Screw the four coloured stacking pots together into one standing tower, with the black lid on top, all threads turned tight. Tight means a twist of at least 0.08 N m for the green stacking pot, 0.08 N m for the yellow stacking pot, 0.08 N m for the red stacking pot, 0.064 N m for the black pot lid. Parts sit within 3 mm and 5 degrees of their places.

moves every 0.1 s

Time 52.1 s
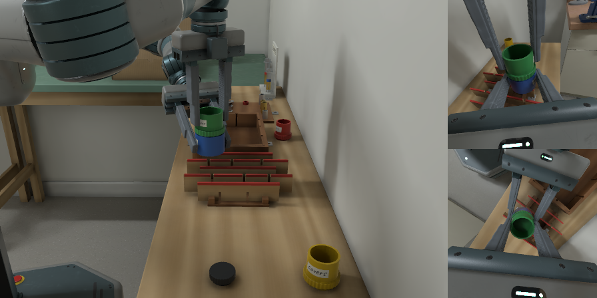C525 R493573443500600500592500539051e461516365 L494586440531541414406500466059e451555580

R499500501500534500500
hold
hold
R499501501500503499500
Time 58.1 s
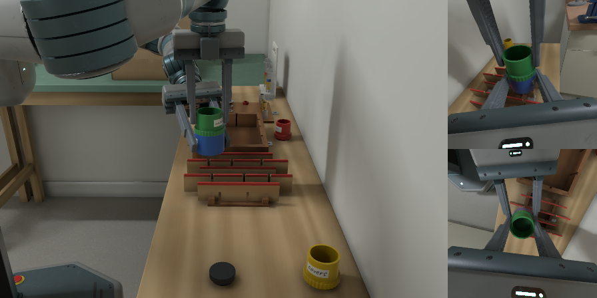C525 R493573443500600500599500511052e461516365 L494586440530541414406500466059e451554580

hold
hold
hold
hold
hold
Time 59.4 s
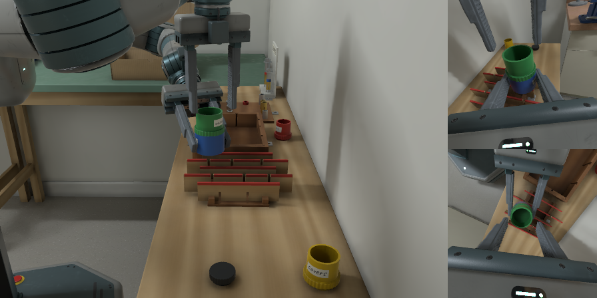C525 R495566439500600501592500540067e460514364 L494586440531541414406500466059e451555580

R518500467501441500500
R520507464500439500500e487508486
R521511463500439500500
R521514463500439500500
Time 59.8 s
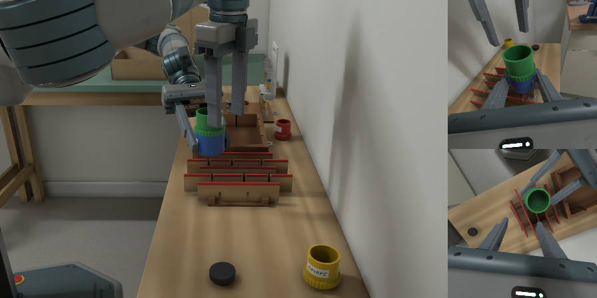C525 R502568428499600501548500588067e455516359 L494586439531541414406500466059e451555580

R520515462500439500500
R521515462500439500500
R521515461500439499500
R521514462500439499500
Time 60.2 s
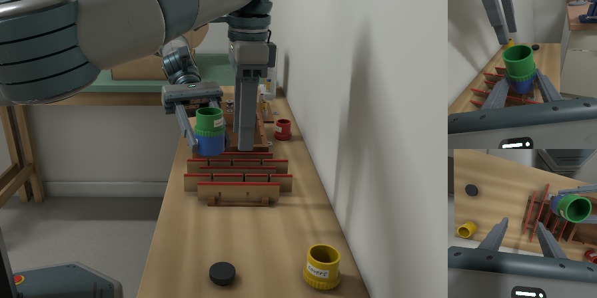C525 R509573415498600500483499599067e452520356 L494586440531541414406500466059e451555580

R521515462500439499500e493505494
R521514462499438500500
R521515462499438500500
R521515462499438500500
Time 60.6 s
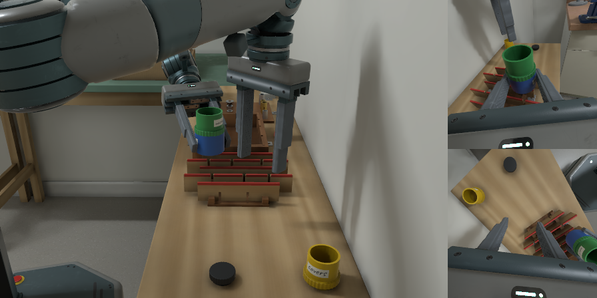C525 R516578403498600499425499566067e450521354 L494586440531541414406500466059e451555580

R521515462499439500500
R522514462500439499500
R522514462500439499500
R522515462499439499500
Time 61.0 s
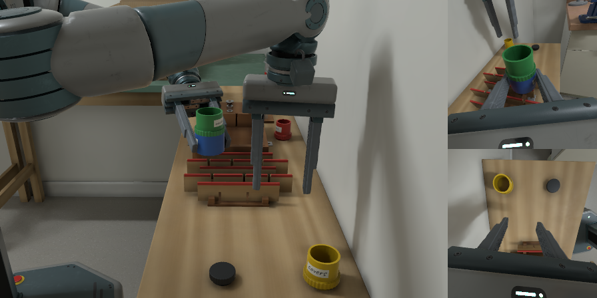C525 R524583391499600498400499505067e449523353 L494586440531541414406500466059e451555580

R521514462499439499500e503503501
R521515462499439499500e503503502
R521514463499439499500e505503503
R521514465499438499500e507503504
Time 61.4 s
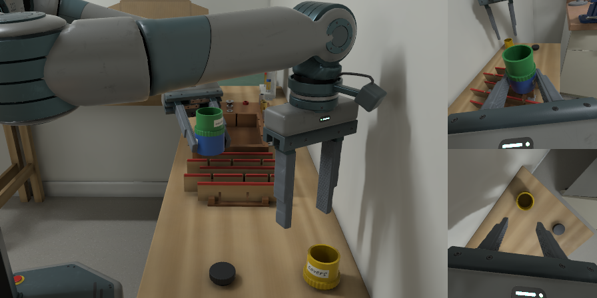C525 R530588380501600498414500449067e449524353 L494586440531541414406500466059e451555580

R519512468499438499500
R516509474499444499500
R510506481499457499500
R505503489499472499500
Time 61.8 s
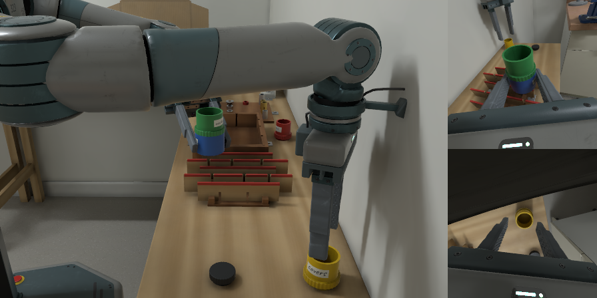C525 R536592370503600499463500407067e450525355 L494586440531541414406500466059e451555580

R502500495499485499500
hold
hold
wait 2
R498502501
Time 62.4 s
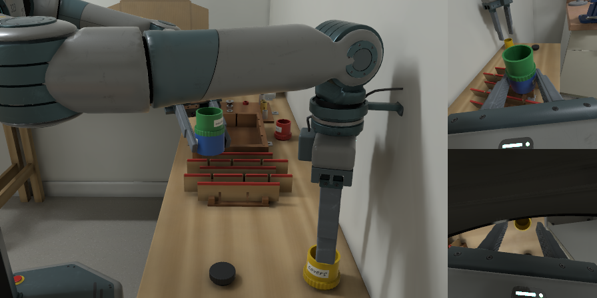C525 R537592370503600498472499404067e450526355 L494586440531541414406500466059e451555580

R497507500
R497517500
R497524500501500500500
R498524501
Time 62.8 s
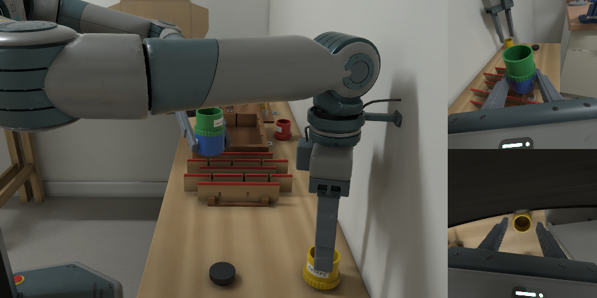C525 R536597369503600498472499404067e450527354 L494586440531541414406500466059e451555580

R498519501
R499510501
hold
hold
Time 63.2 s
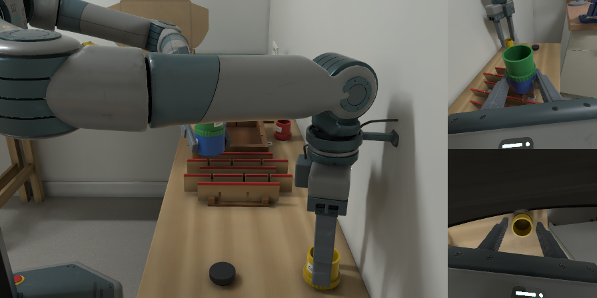C525 R536602369503600499472500404067e450529354 L494586440531541414406500466059e451555580

hold
R499499501500500500476
hold
hold
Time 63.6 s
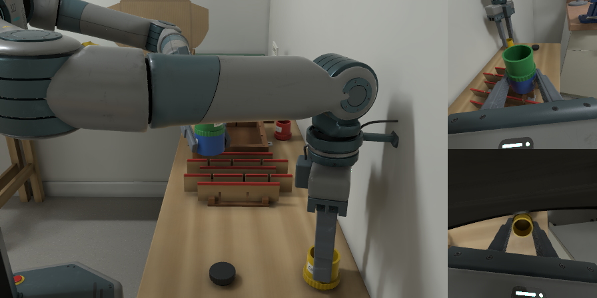C525 R536602370503600499472500404045e450529355 L494586440531541414406500466059e451555580

R498498501500500500496
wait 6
R499494501
R499488501500499499500
R499473501500496499500
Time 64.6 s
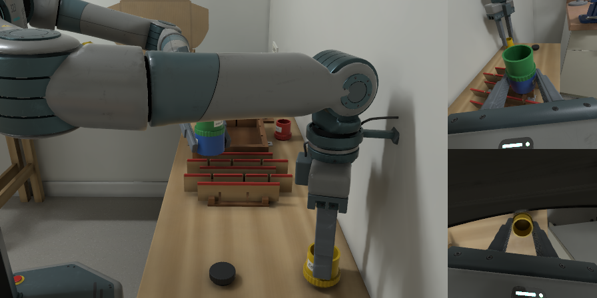C525 R536600370503600499472500404045e450529354 L494586440531541414406500466059e451555580

R498457502500493500500
R495437507500488500500
R491423514500485500500
R484415525500482500500e502473502
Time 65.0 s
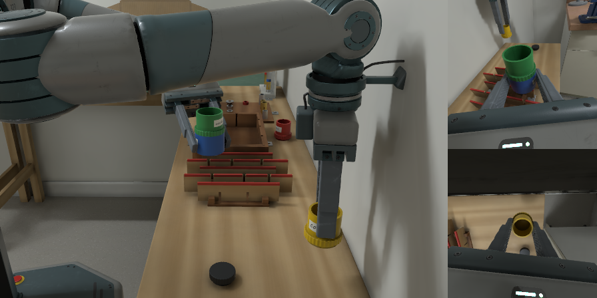C525 R535581372504600500485501401045e449524354 L494586440531541414406500466059e451555580

R478415535499482500500e502472503
R473425544499481501500
R470440549500481501500
R469460551500481501500
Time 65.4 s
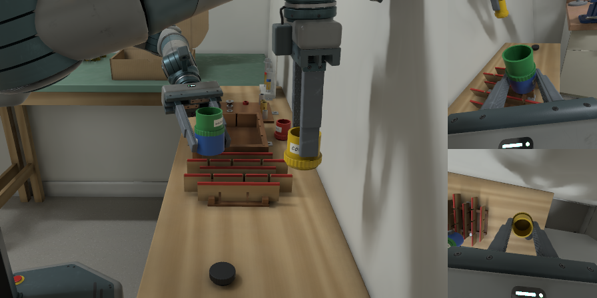C525 R527559385504600500505500400045e449516354 L494586440531541414406500466059e451555580

R468477552500481501500
R468490552500481501500
R468496553501481501500
R468498553501481501500
